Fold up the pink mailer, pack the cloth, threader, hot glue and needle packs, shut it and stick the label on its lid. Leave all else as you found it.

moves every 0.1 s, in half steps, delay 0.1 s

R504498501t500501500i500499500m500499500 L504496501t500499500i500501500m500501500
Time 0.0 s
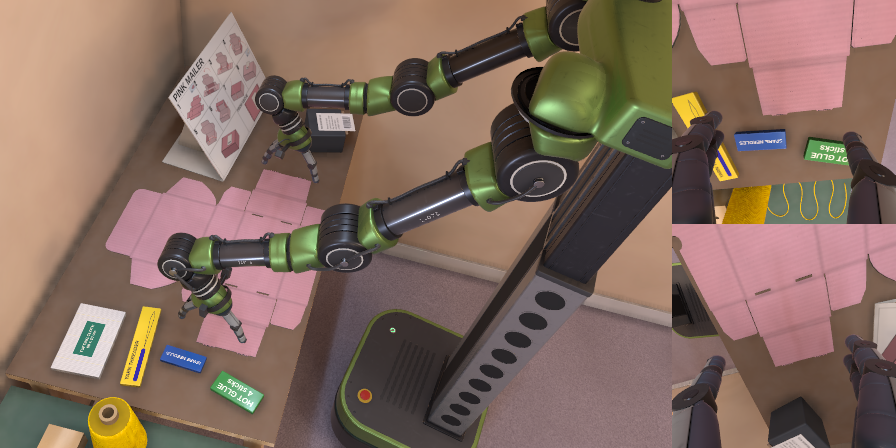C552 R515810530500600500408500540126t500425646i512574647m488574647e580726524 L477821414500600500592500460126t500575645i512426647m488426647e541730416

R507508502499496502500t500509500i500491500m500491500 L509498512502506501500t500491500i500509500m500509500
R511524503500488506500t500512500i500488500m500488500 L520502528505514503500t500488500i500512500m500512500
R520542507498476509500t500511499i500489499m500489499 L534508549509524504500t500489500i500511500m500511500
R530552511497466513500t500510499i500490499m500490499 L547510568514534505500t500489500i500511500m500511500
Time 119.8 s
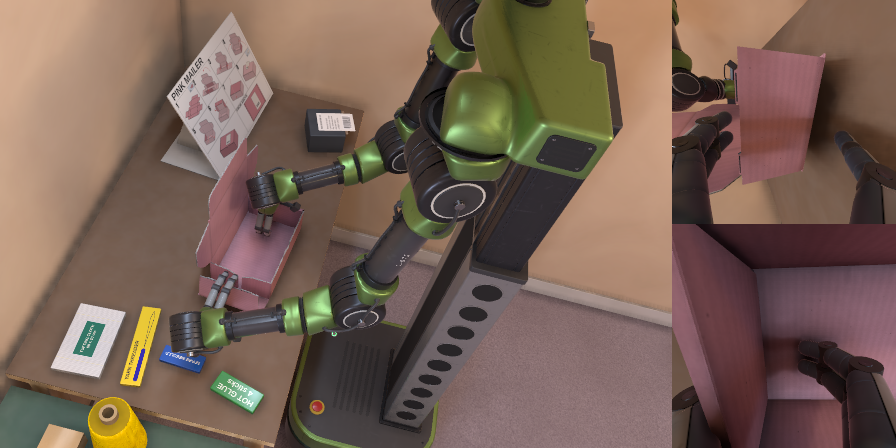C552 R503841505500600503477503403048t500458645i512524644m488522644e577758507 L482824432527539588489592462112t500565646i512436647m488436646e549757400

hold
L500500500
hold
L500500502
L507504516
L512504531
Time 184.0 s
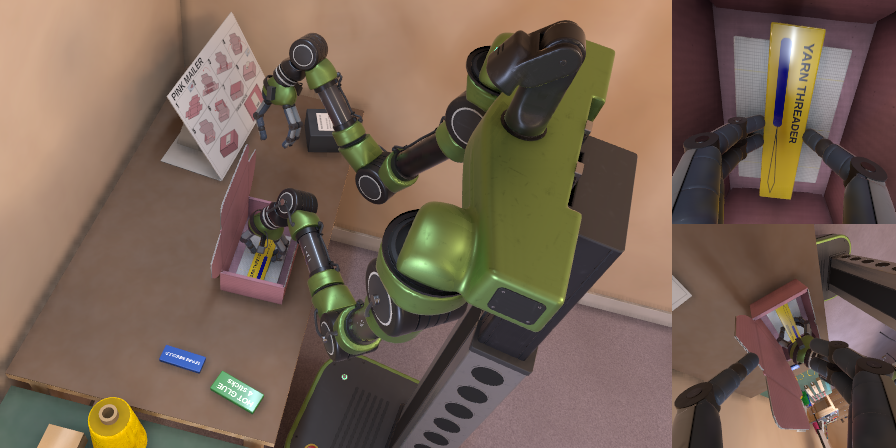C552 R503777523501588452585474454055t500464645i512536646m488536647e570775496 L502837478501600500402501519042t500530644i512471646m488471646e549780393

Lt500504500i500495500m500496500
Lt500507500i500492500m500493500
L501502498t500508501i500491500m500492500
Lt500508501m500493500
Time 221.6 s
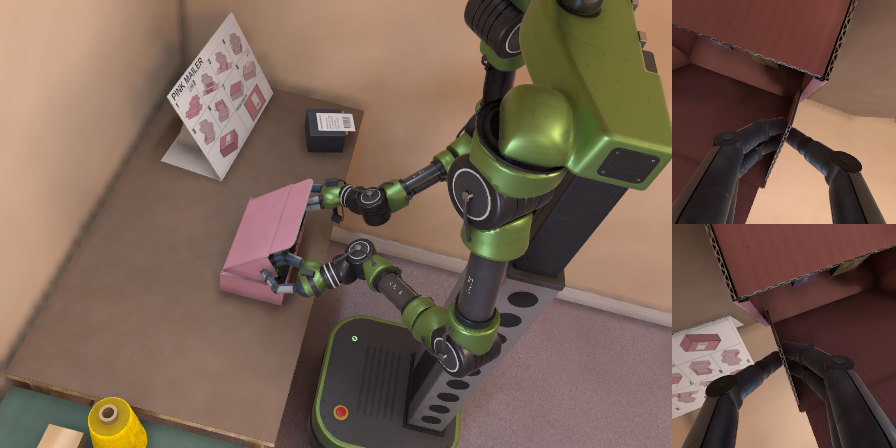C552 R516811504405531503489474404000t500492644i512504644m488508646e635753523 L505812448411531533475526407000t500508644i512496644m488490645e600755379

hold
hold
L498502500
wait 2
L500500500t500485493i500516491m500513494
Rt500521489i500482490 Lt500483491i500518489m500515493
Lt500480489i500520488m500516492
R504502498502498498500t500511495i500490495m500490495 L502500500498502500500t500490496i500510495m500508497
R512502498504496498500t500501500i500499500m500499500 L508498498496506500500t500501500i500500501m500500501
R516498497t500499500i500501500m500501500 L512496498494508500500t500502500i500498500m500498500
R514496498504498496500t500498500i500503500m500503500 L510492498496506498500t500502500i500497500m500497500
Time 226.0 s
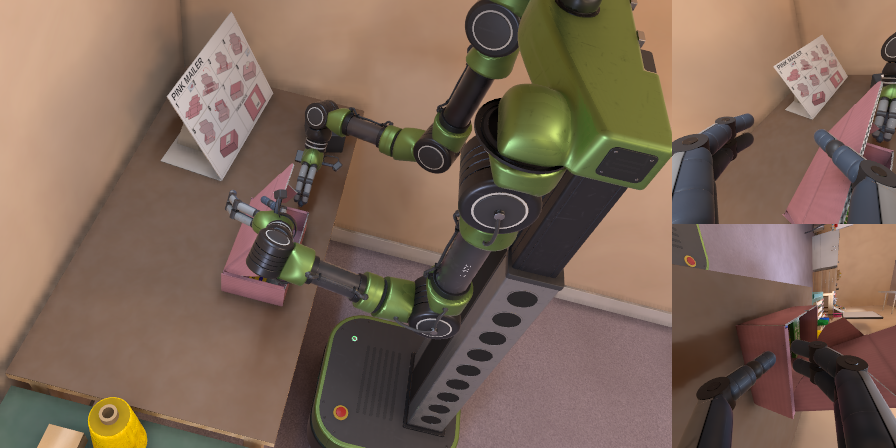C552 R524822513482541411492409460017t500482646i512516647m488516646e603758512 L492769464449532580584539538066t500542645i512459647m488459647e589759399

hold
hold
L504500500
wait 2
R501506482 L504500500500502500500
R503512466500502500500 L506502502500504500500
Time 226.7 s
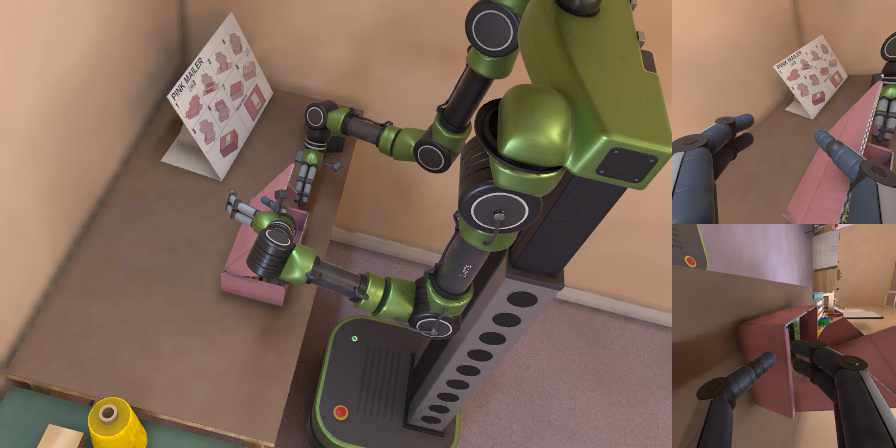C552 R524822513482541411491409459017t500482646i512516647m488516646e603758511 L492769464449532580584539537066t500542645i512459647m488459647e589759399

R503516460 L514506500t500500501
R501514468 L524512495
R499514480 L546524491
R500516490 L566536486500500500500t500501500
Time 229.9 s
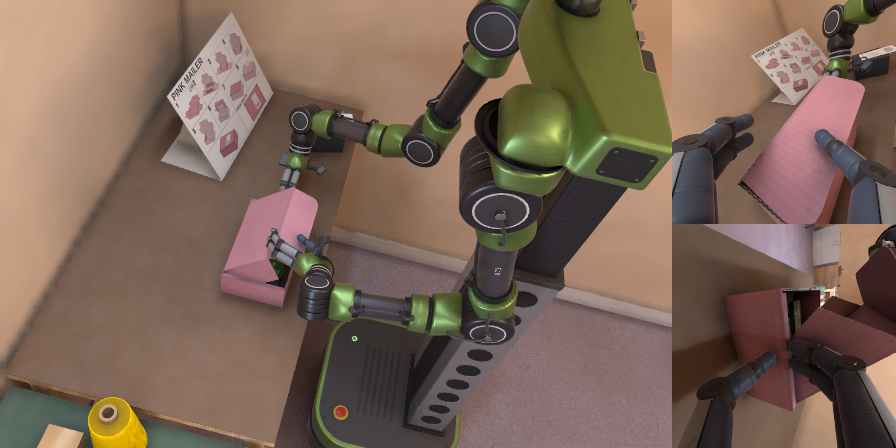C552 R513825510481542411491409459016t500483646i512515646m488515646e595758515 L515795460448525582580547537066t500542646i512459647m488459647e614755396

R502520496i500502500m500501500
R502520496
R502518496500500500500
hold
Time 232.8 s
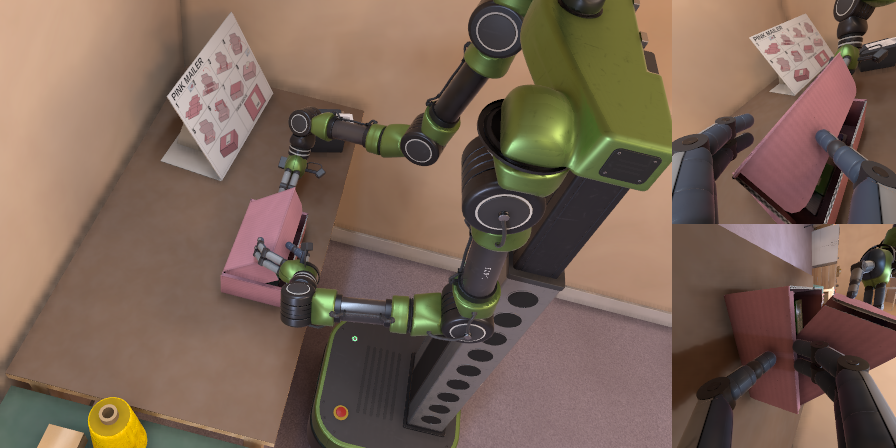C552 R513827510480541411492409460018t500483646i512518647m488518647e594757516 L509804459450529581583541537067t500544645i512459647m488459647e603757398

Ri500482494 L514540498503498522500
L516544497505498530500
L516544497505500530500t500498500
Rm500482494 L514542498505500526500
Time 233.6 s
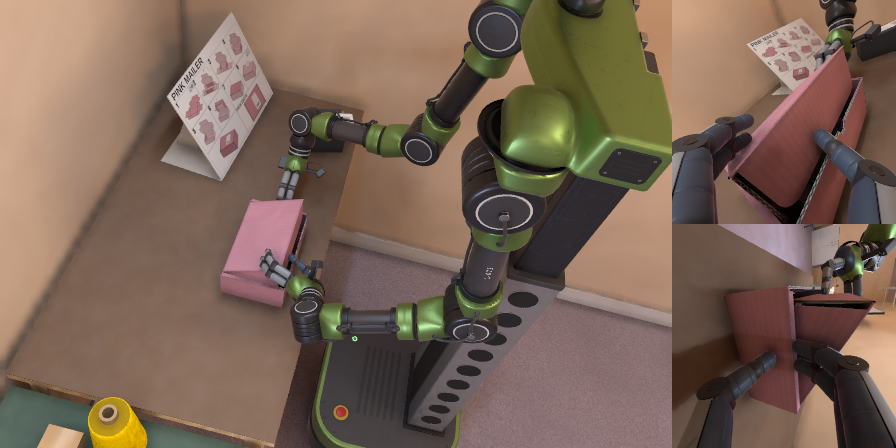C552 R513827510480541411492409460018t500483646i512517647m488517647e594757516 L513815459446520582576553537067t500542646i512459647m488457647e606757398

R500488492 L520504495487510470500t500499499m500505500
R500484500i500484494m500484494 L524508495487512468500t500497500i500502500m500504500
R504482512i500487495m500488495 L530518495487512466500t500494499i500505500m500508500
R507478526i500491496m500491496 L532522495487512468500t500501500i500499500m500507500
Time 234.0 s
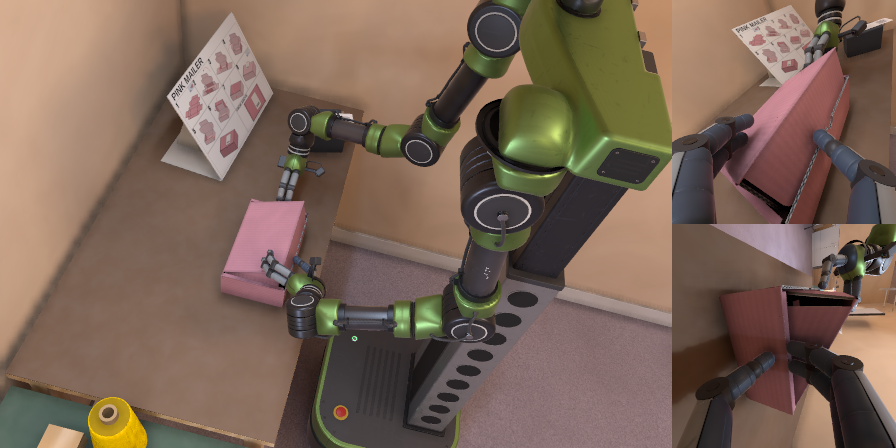C552 R513825509481541411492409460013t500481646i512511645m488511645e594757515 L515816458453530583584545531068t500541645i512459647m488453647e605757398

R511474544i500496498m500496498 L530528495487512468500t500503500i500498500m500508500
R516466560i500507503m500508503 L526530495489512472500m500508499
R526466573500506500500i500513505m500513505 L520528497491510478500
R541474583500518500500i500513504m500512504 L514522500496506486500m500507500
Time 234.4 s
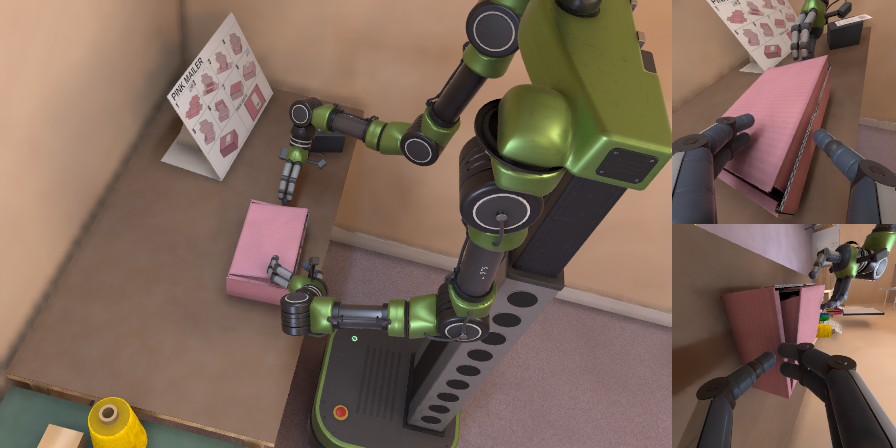C552 R514821515481541411491409459004t500482646i512503642m488504642e594757516 L520820457466545583593531522066t500541645i512460647m488456647e602758398

R559484590500530500500m500508502 L508516500m500507500
R575490598500540500500
R583492603500546500500
R587492607500548500500
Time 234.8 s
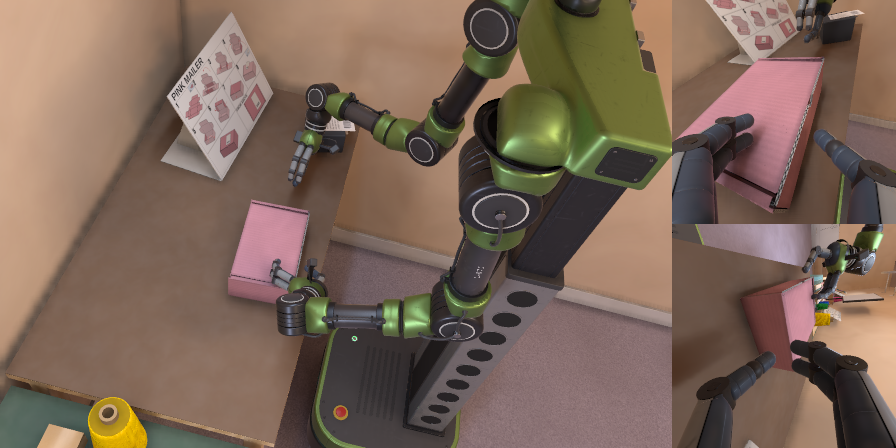C552 R521818529470542414486409461017t500482646i512516646m488516646e599758516 L521823457471548583595526519066t500542645i512459647m488459646e600758398

R588492607500550500500
R588492609500550500500
R587492607498550500500
R587490607500550500500
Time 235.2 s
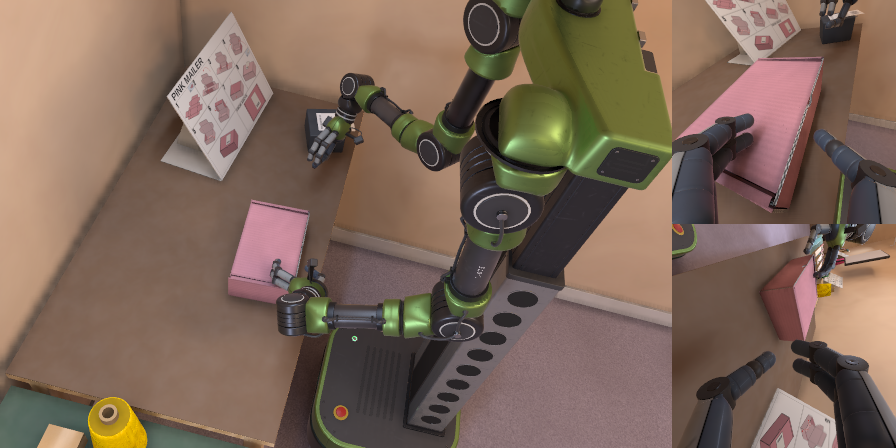C552 R534816547448541426476409466017t500482646i512516646m488516646e606759512 L521823457471548583595526519066t500542645i512459647m488459646e600758398

R587490607500550500500
R587490605500550500500
R587488605500550500500
R589488605500550500500
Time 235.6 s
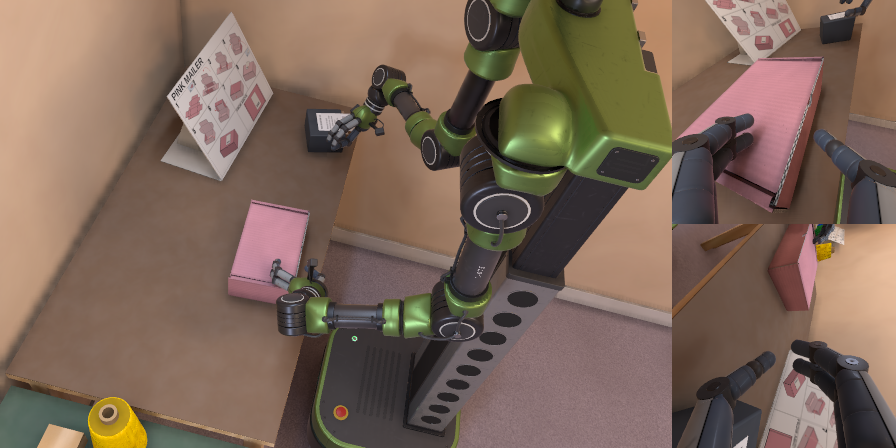C552 R547815564429541443468409475017t500482646i512516646m488516646e607759511 L521823457470548583595526519066t500542645i512459647m488459646e600758398

R589488605500550498500
R589488607500550498500 Lm500505500
R585488603502548500500
R581490595502546500500
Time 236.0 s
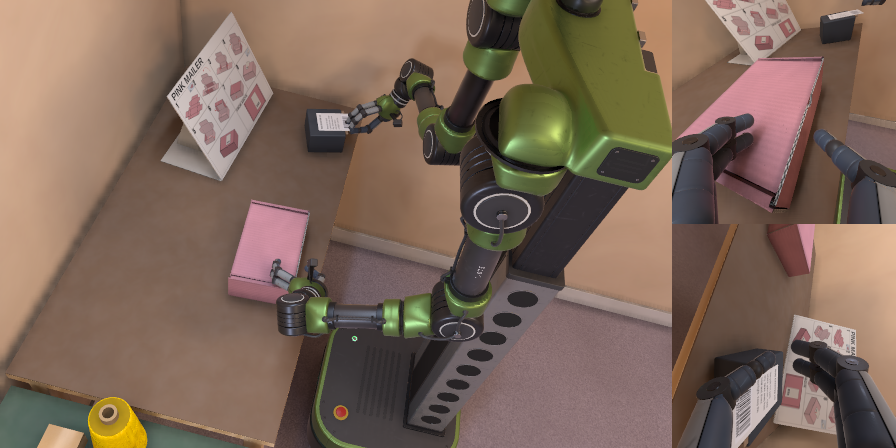C552 R561813582416541464462409484017t500482646i512516646m488516646e608758515 L521823457470548583595526519066t500542645i512459647m488459646e600758398

R571490580502538500500
R556492564500532500500
R537494543500522500500
R521496523
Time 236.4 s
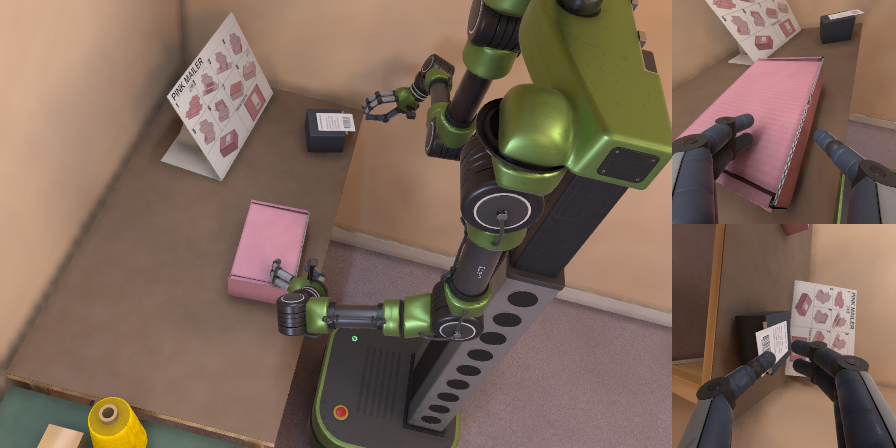C552 R572812595410541482460409492017t500482646i512516646m488516646e609758519 L521823457470548583595526519066t500542645i512459647m488459646e600758398

hold
hold
hold
hold
R496522498498500508500
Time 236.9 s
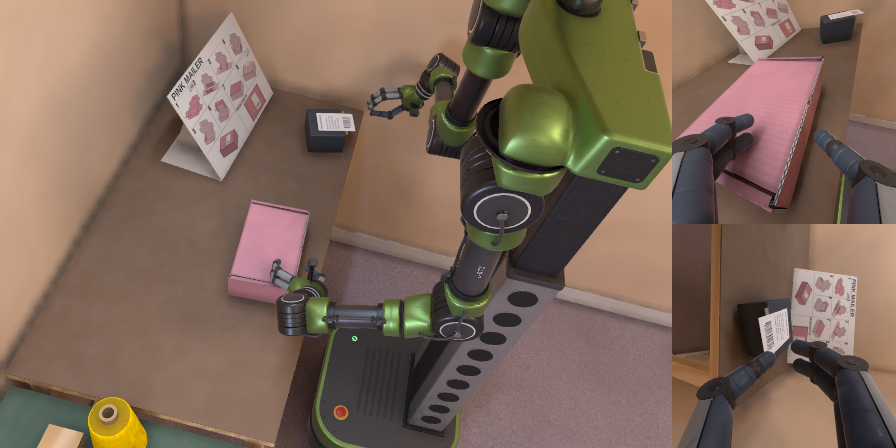C552 R575811600409541489460409495017t500482646i512516646m488516646e609758520 L521823457470548583595526519066t500542645i512459647m488459646e600758398

R490548498499502516500 Lm500505501
R484568499497502522500
R478572499497504524500
R468564499499502524500 Lm500505500
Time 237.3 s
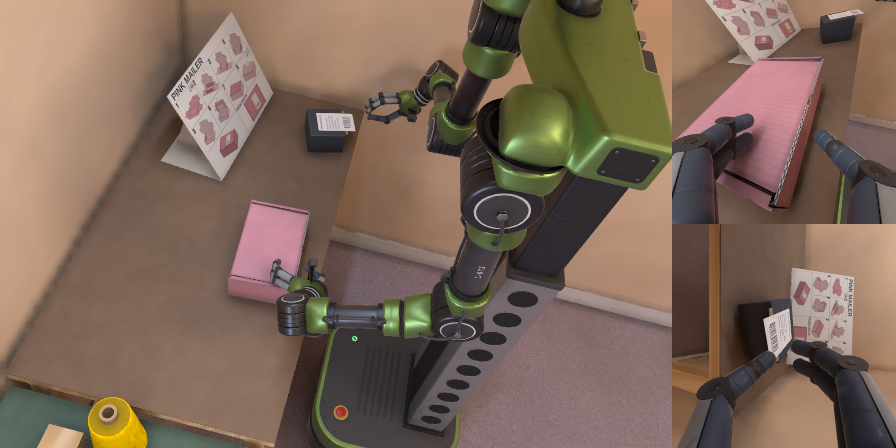C552 R574817599407534489466406496017t500482646i512516646m488516646e610758523 L521823457470548583595526519066t500542645i512459647m488459647e600758398

R458552495499502520500
R452534496500502514500
R454518493500502508500
R462506495 Lm500505499
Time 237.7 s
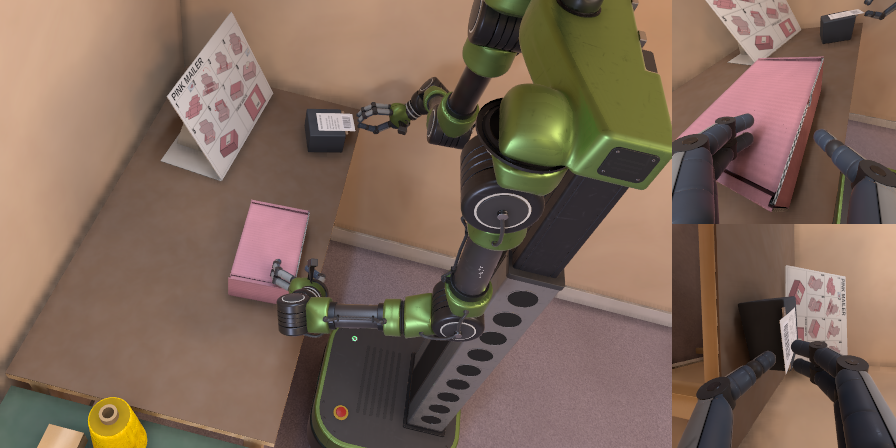C552 R569825599403524489477403498017t500482646i512516646m488516646e610756528 L521823457470548583595527519066t500542645i512459647m488459647e600758398

R470502495
hold
R490498496
hold
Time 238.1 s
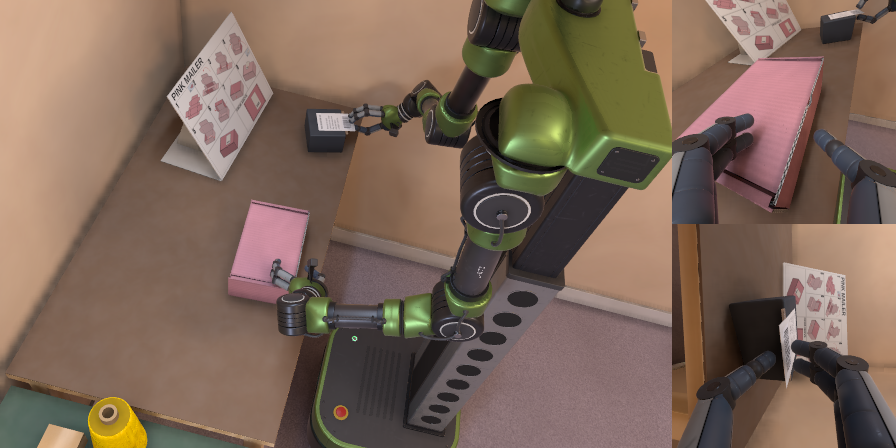C552 R562827599403521490479402498017t500482646i512516646m488516646e609756528 L521823457470548583595527519066t500542645i512459647m488459646e600758398

hold
hold
Rt500505500i500496500m500496500
hold
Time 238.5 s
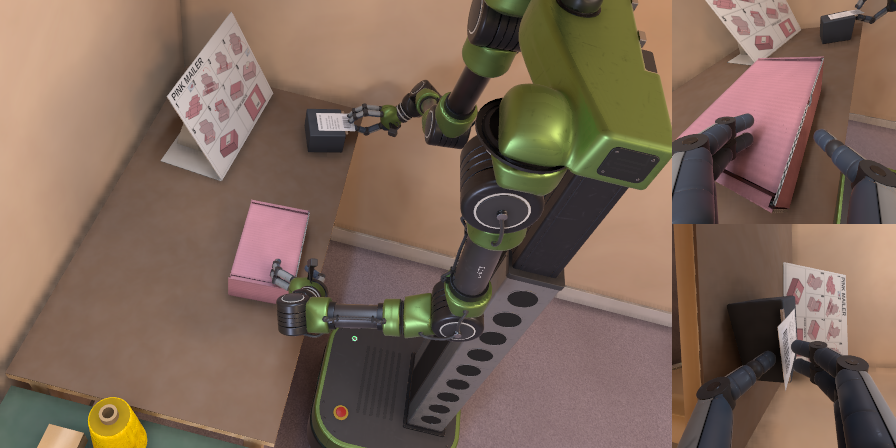C552 R562827599403521490479402498017t500482646i512516646m488516646e609757528 L521823457470548583595526519066t500542645i512459647m488459646e600758398

Rt500505500i500496500m500496500
Rt500505500i500495500m500495500
Rt500505500 Lm500505500
Rt500505500i500495500m500495500
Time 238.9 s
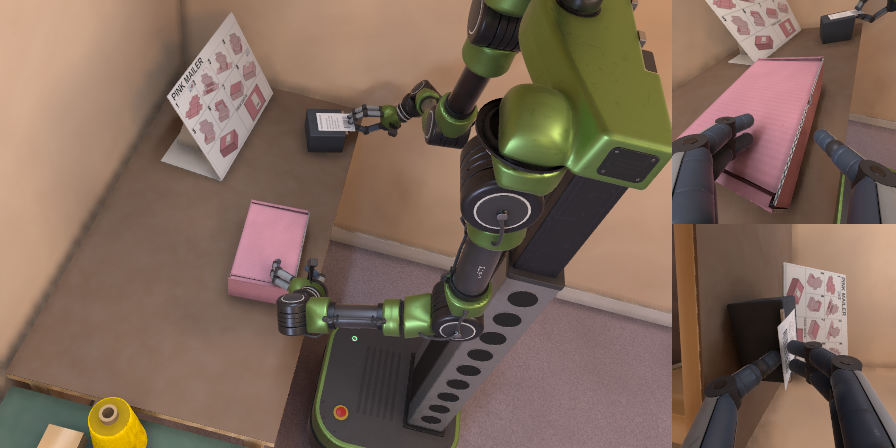C552 R562827599403521490479402498005t500489646i512511646m488511646e609757528 L521823457470548583595526519066t500542645i512459647m488459646e600758398

Rt500505500i500495500m500495500
Ri500495500m500495500
Rt500505497i500497498m500497498
Rt500515491i500489494m500490494
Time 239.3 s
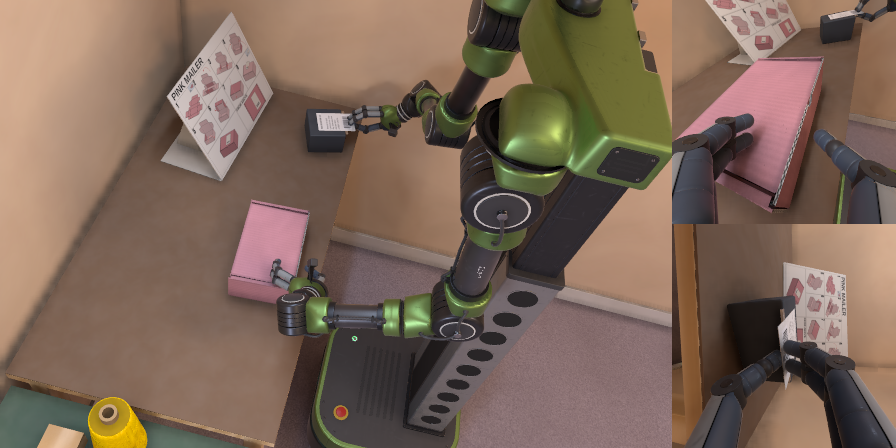C552 R562827599403521490479402498000t500492646i512507647m488507647e609757528 L521823457470548583595526519066t500542645i512459647m488459646e600758398

Rt500524485i500482490m500483490
Rt500524485i500480490m500480490
hold
Ri500480490
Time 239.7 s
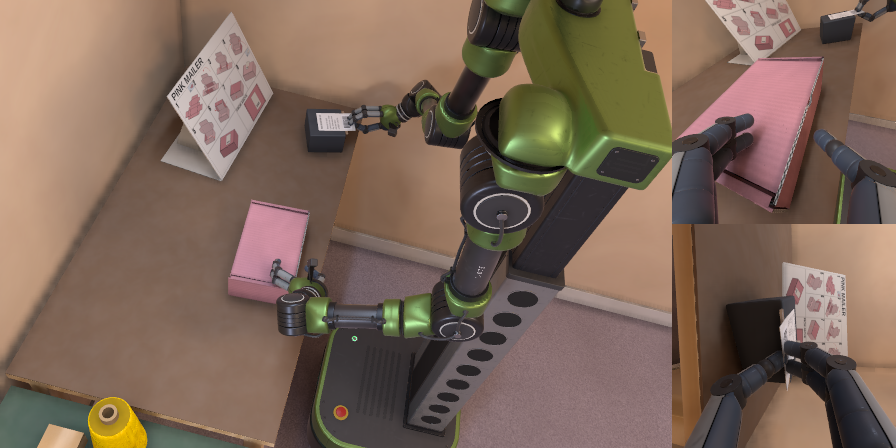C552 R561826599403521490479402498000t500495644i512507646m488507646e609757528 L521823457470548583595526519066t500542645i512459647m488459646e600758398

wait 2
R506496500 L502490498
R508492500 L502478498
R512482500 L502462500
R520470501 L500452500500502502500m500499500
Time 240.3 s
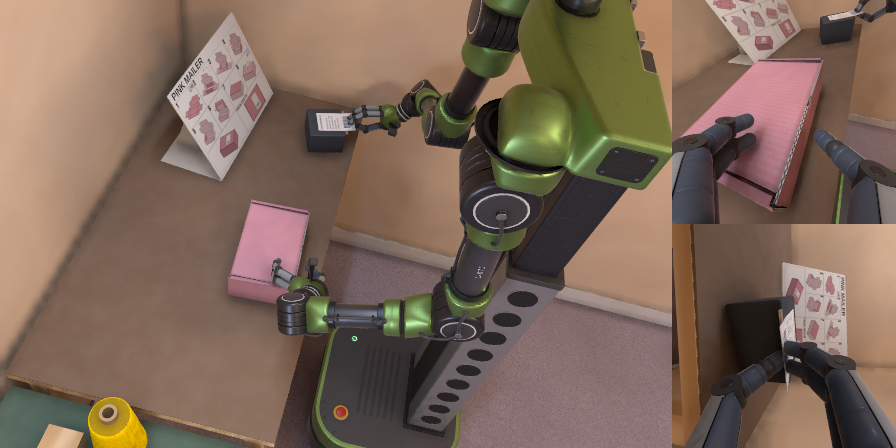C552 R561826599403521490479402498000t500495644i512507646m488507646e609757528 L521822457471548583595526518064t500542645i512459647m488462646e600758398

R532454503500500494500 L494454502494512510500m500496500
R540438503500500490500 L484464507487524520500
R544426503501500484500 L468470511477538533500
R546418502501500484500 L456474515471550543500
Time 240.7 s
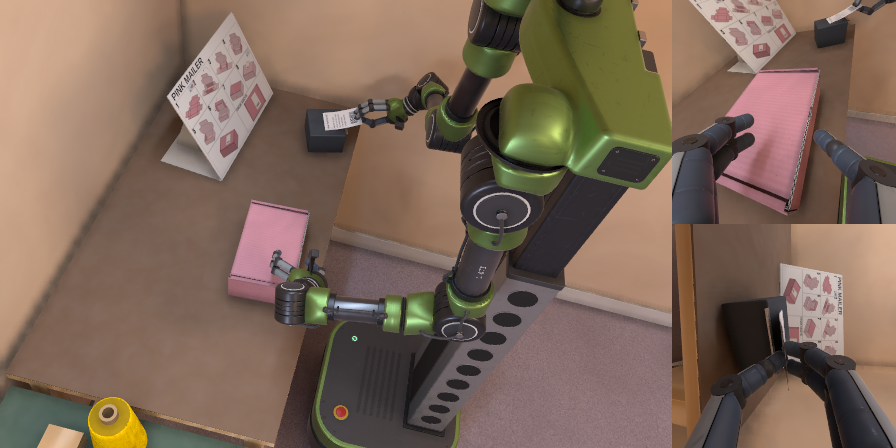C552 R566819599404525490475403498000t500495644i512507646m488507646e609757525 L520815458474550583594532510065t500542645i512459647m488460646e601758398

R544416503501500484500 L451474518470558551500
R532422499502500486500t500521487i500480489m500481490 L449476518470562553500
R497444482502500490500 L451478520470566553500
R457472463502502494500 L451482520470566551500
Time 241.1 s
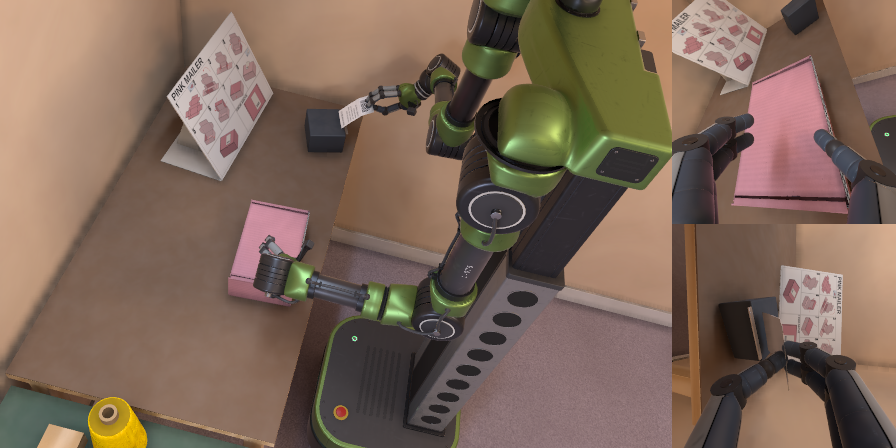C552 R573807600406534491466406497000t500495644i512507646m488507646e609758520 L513811461485558580580555476065t500542645i512459647m488460646e591759399

R418492447502504496500 L453484522472568551500
R394500435500506496500 L451484520474568549500
R384504432498508496500 L451482520476570549500
R380506430496508496500 L453482520475570547500
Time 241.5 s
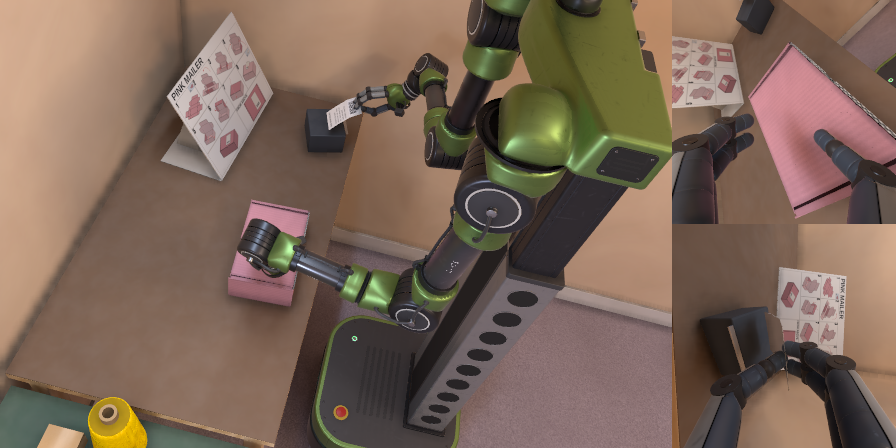C552 R560805592407537493463407497000t500495644i512507646m488507646e608759511 L505809464497567574546567442065t500542645i512459647m488460646e581758402

R380508430496508498500 L457482519477568543500
R382510428496508498500 L461484519481562539500
R384512426496508498500 L467486517485552530500
R385512422496508496500 L476490513489538522500
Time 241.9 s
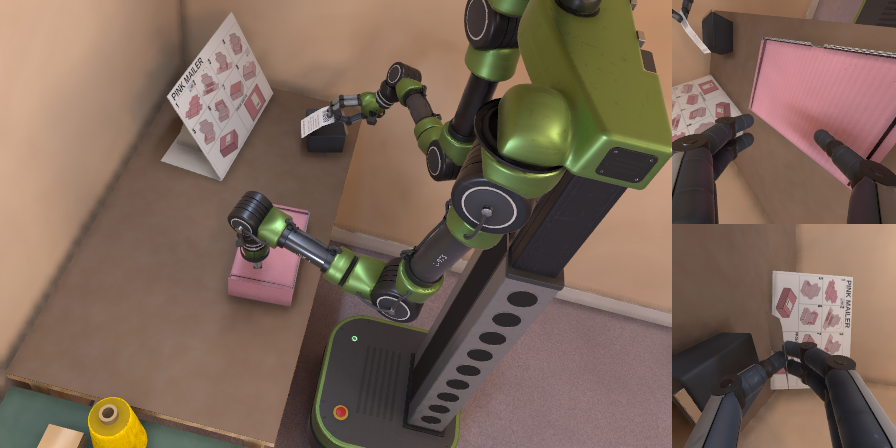C552 R541807581408539496461408501000t500495644i512507646m488507646e610758502 L498807467506576565505565424065t500542645i512459647m488460646e572757407

R389512416498508496500 L486494506492524514500
R393512409500508498500
R399510403504508500500
R407508395506508502500
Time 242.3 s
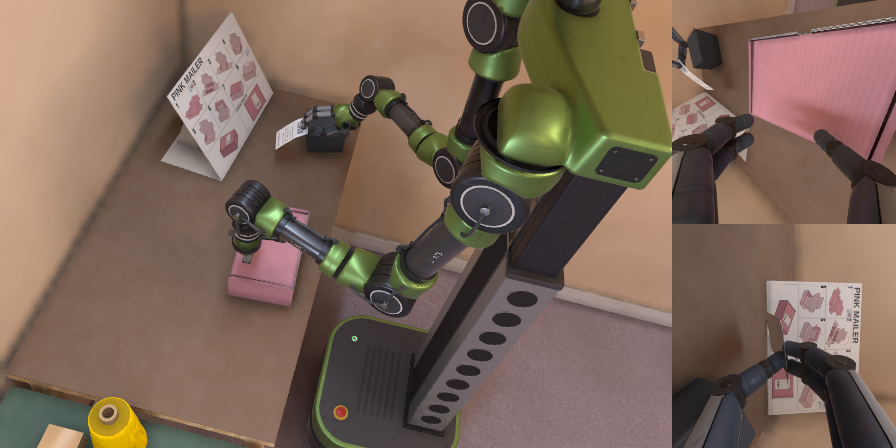C552 R523809568409541500459409504000t500495644i512507646m488507646e614758499 L495806469509579561490562422065t500542645i512459647m488460646e569756409

R418504385508508502500 L502498498
R432498378510506504500
R450492370512504506500t500521488m500480489
R468486365514504508500
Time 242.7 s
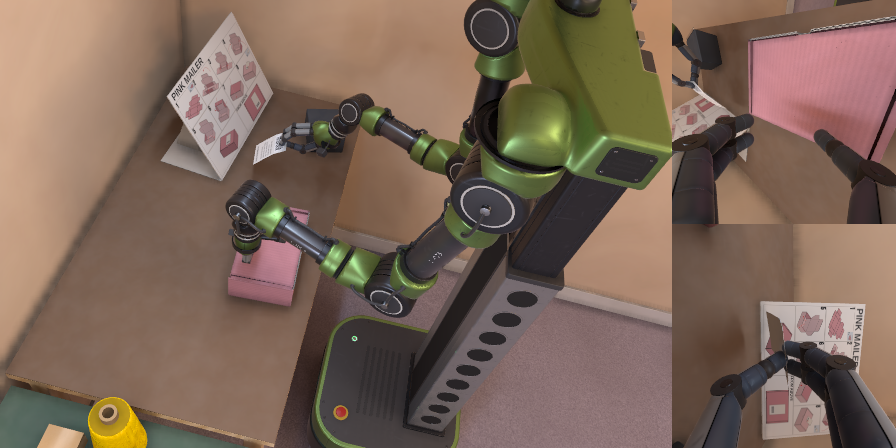C552 R509809551409541506459409501000t500495644i512507646m488507646e621757498 L495806468509579561489561422065t500542645i512459647m488460646e569756409

R484482360512502508500
R497480358510502508500
R507480360506502508500
R515482359504502508500
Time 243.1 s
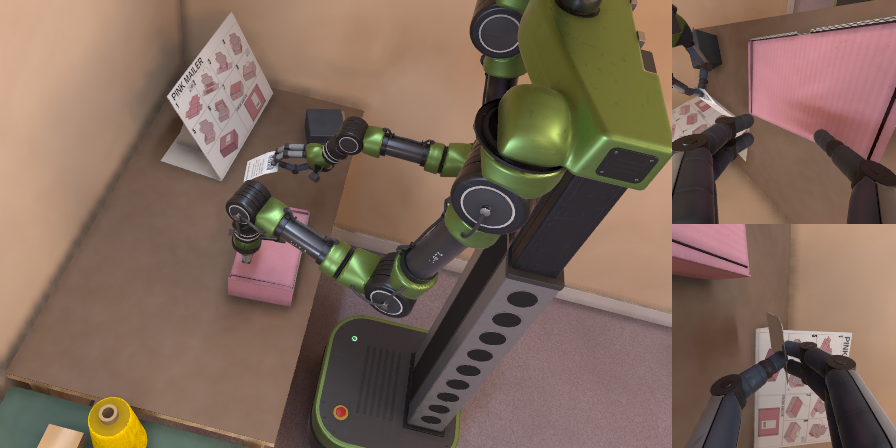C552 R506807529408537511462408496000t500495644i512507646m488507646e632755501 L495806468509579561489562422065t500542645i512459647m488460646e569756409

R522486361500502508500
R528490361496502508500
R530492361492504508500
R534496363490504506500
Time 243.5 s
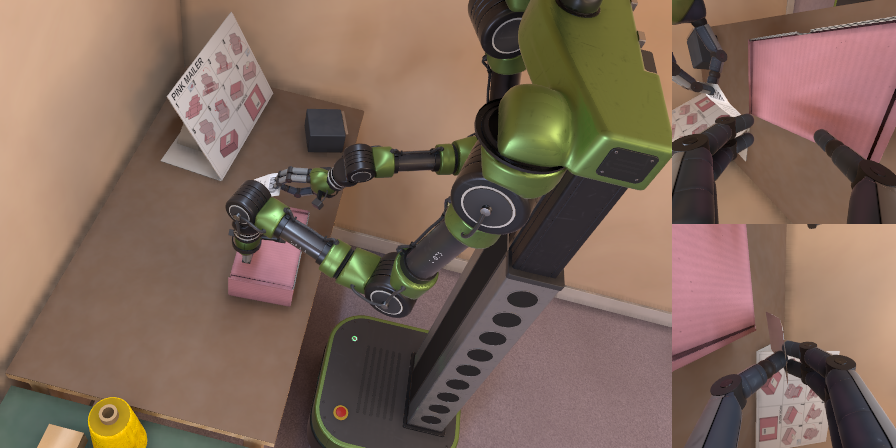C552 R509805507407533513466406496000t500495644i512507646m488507646e639753512 L495806468509579561489562422065t500542645i512459647m488460646e569756409

R536500373488504502500
R534502385488502500500
R529504407490502498500
R524504429492500496500
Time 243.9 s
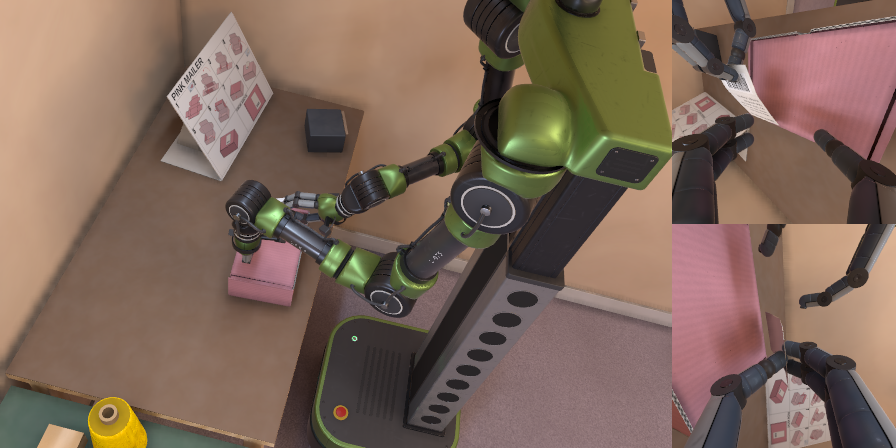C552 R514805489406532514468405502000t500495644i512507646m488507646e634754523 L495806468509579561489561422065t500542645i512459647m488460646e569756409

R515504456496500496500
R509502478
hold
Rt500520489
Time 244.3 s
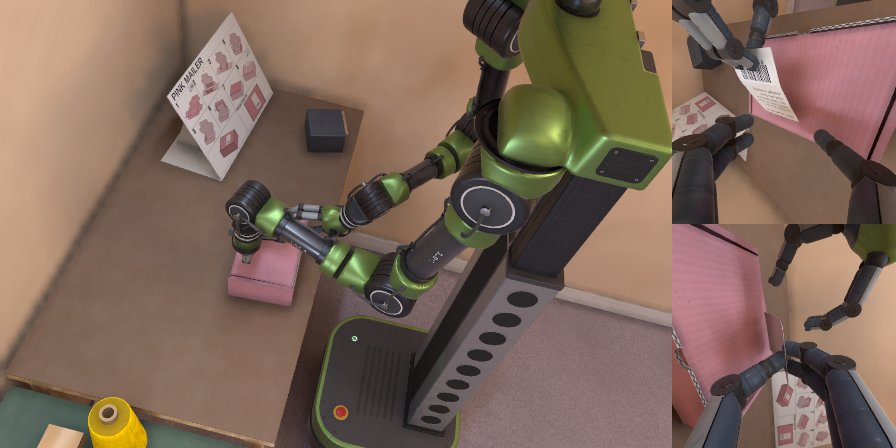C552 R517805480407534513466406505000t500495644i512507646m488507646e630754525 L495806468509579561489562422065t500542645i512459647m488460646e569756409

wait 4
L502498500
hold
hold
R502508500i500479488
R500518502 L502498500
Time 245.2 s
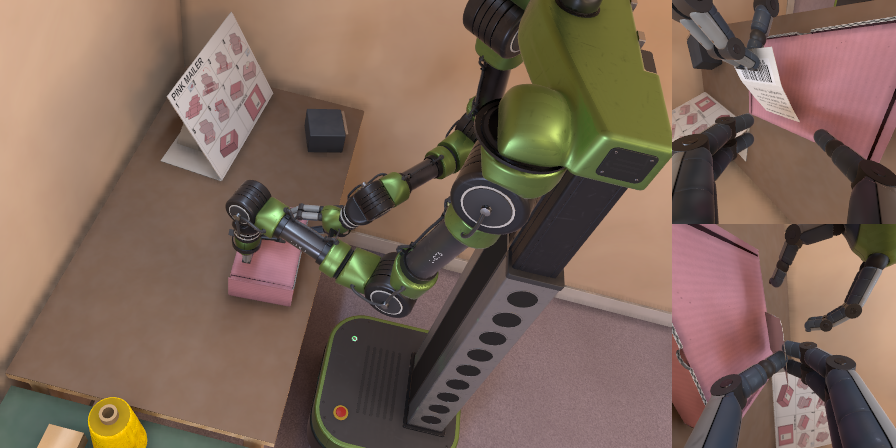C552 R517805480407535513466406505000t500495644i512507646m488507646e630754525 L495806468509579561489562422065t500542645i512459647m488460646e569756409

R500526502
R500528502
R506530500498502492500
R510530500497502484500 L504498504
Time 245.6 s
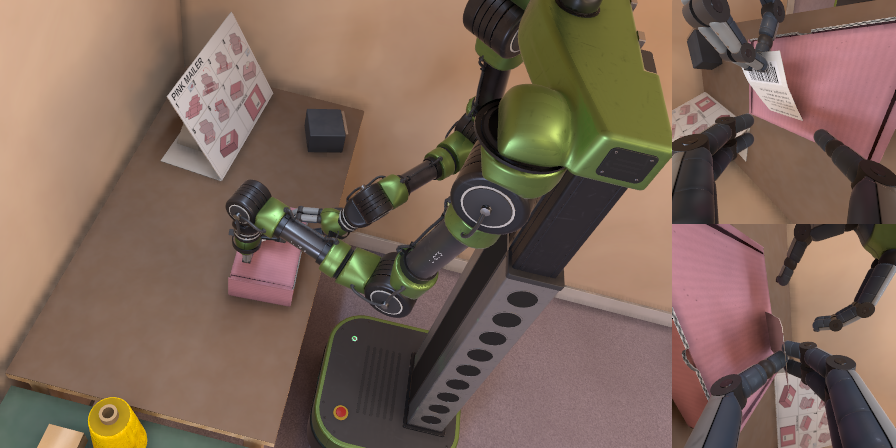C552 R516809480407534513466406505000t500495644i512506646m488507646e630755525 L495806468509579561489562422065t500542645i512459647m488460646e569756409

R514528500497500478500 L511500532
R514526500497500476500 L518502563
R514524500497500476500 L525508589
R512520498495500476500 L527512599
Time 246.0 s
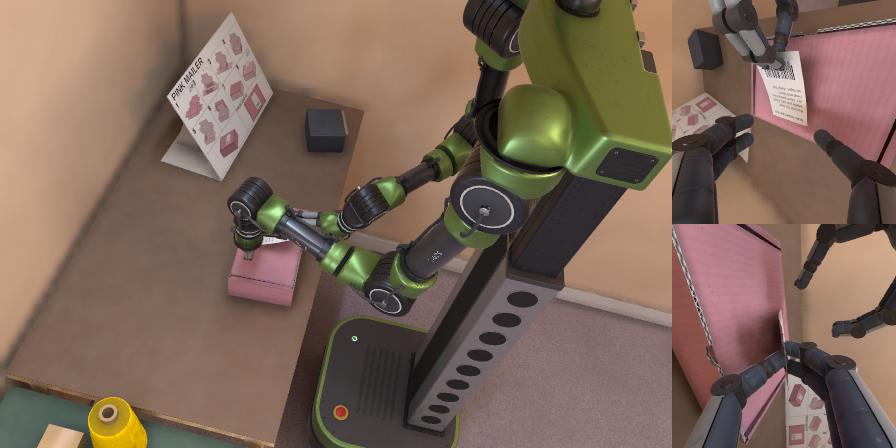C552 R518813480410542513459409506000t500495644i512506646m488507646e629755523 L496806471509579561489562422065t500542645i512459647m488460646e569756410

R508512498497500482500 L523526587
L518538567
L511542542502498502500
R502500498t500519489m500479488 L507538524
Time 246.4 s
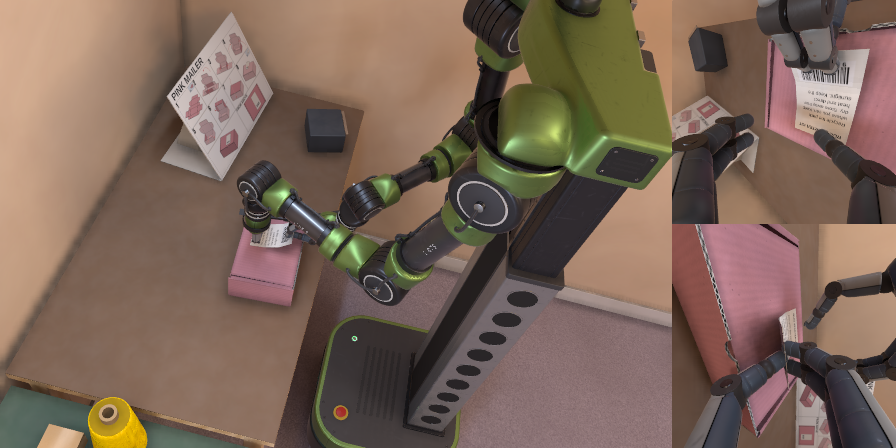C552 R519817480416553512448415507000t500495644i512506646m488507646e628756521 L500810487509579561489561422065t500542645i512459647m488460646e566755415

L504530510
L502524504500500500500
L502520500
L502518500
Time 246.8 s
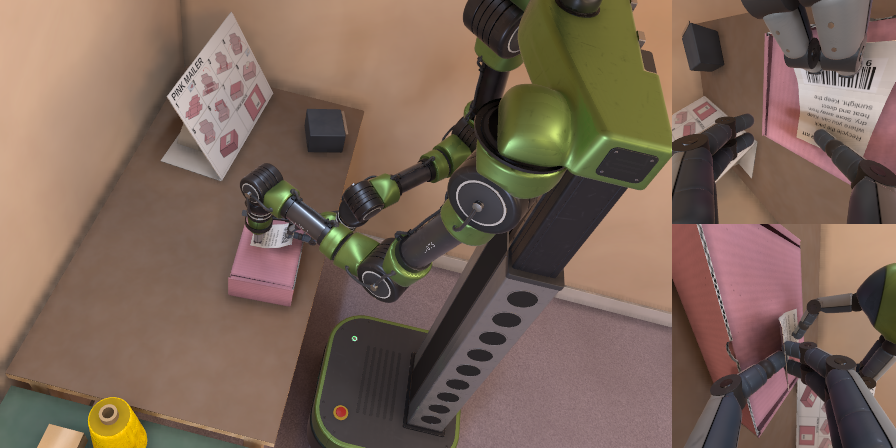C552 R519817480416553512447415507000t500495644i512506646m488506646e628756521 L500815490508579561490562422064t500541645i512459647m488460646e566755416

L502516500t500504501
Lt500506501
Lt500508501
Lt500510501
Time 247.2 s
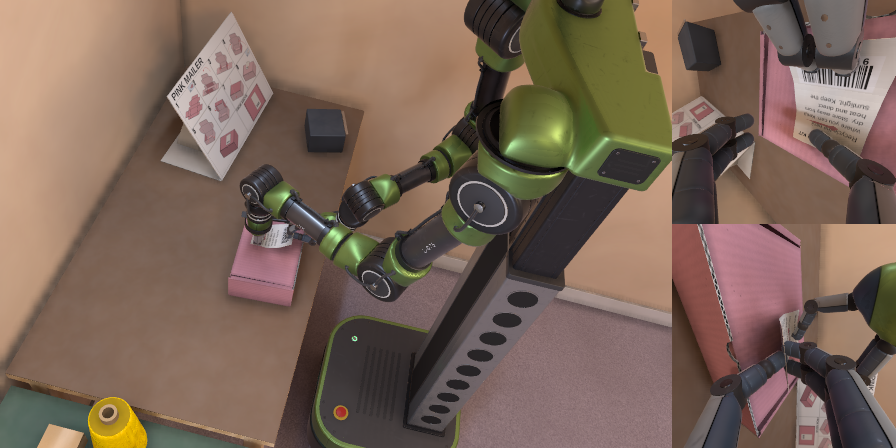C552 R520817480416553512447415507000t500495644i512506646m488506646e627756521 L500816489507579560489561421060t500536645i512459647m488460646e566754417

Lt500511502
Lt500512502
Rt500510496i500489495m500489495 Lt500513502
Rt500501500i500499500m500499500 Lt500514501
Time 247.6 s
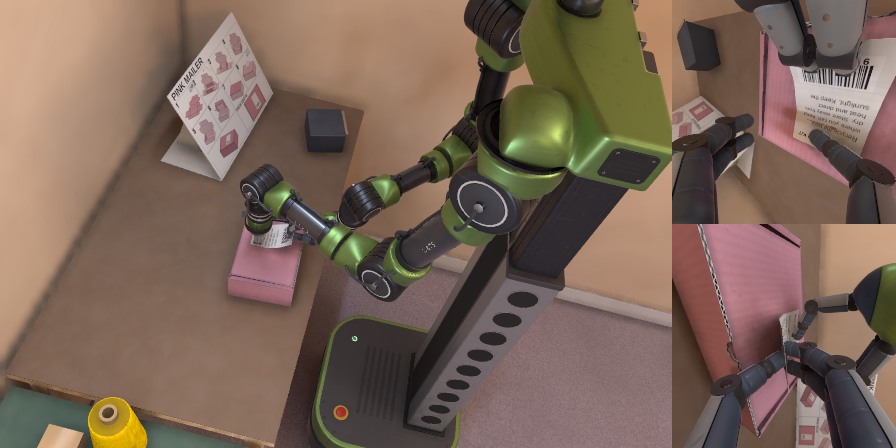C552 R520817480416553512447415507000t500495644i512506646m488506646e627756521 L500816489507580560489561421060t500536645i512459647m488460646e566754417

Rt500499500i500501500m500501500 Lt500515501
Rt500497500i500503500m500503500 Lt500516501
Rt500496499i500504499m500504499 Lt500517501
Rt500491500i500508500m500508500 Lt500518501
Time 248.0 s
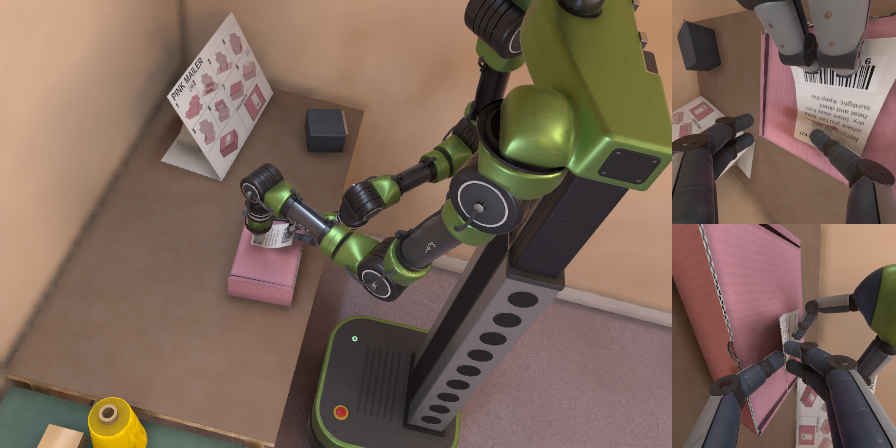C552 R520817480416553512447415507000t500493645i512508646m488508646e627756521 L500816490507580560489561421061t500537645i512459647m488460646e566754417

Rt500489500
Rt500489501i500506501 Lt500519500
Rt500492501m500503501 Lt500519500
Lt500520500
